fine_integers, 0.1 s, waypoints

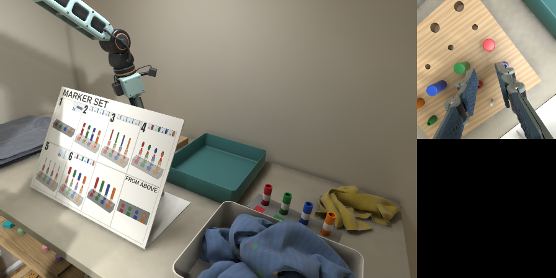R 643 105 120, 23 -12 -97, -45 -89 0, 30. Base. Camera -10 -490 494, 80 41 -44, 48 -87 6
64286,10462,12029,29700,-7102,3926,3002,0,0,0

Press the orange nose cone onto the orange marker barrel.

63920,19047,10934,29666,-7368,3734,3003,0,29,2
